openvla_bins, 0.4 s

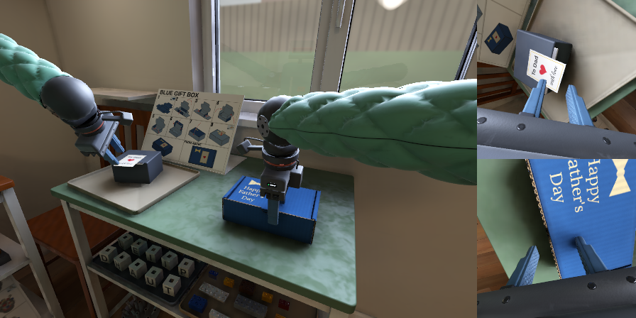R 87 111 510, 5 85 52, 38 -49 78, 58. L -346 -11 644, 2 55 84, -7 84 -54, 32. Base. Camera 1121, 2 -93 -37

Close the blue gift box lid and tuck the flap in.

138 94 118 127 127 129 43 128 141 152 128 131 130 75 128 128 128
